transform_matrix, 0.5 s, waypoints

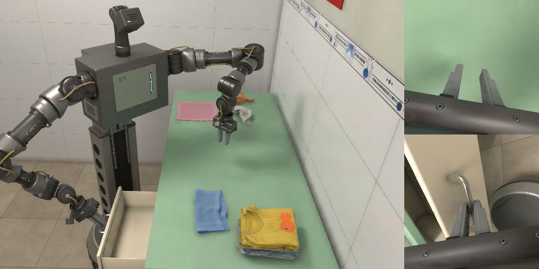R 274 -309 711, 43 45 -78, -54 -57 -62, 10. L 383 309 922, 0 0 -100, -99 -10 0, 30. Base. Camera 1320 -760 1838, -60 60 -53, 69 73 3
right matrix: 0.727 -0.537 0.429 0.274 -0.687 -0.569 0.452 -0.309 0.002 -0.623 -0.782 0.711; gripper: 0.010
left matrix: 0.103 -0.995 -0.001 0.383 -0.995 -0.103 -0.001 0.309 0.001 0.001 -1.000 0.922; gripper: 0.030
base: 0.000 0.000 0.000

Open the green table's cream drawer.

right matrix: 0.721 -0.546 0.426 0.265 -0.693 -0.569 0.444 -0.320 0.000 -0.615 -0.788 0.712; gripper: 0.005
left matrix: 0.101 -0.995 0.001 0.382 -0.995 -0.101 0.001 0.309 -0.001 -0.001 -1.000 0.923
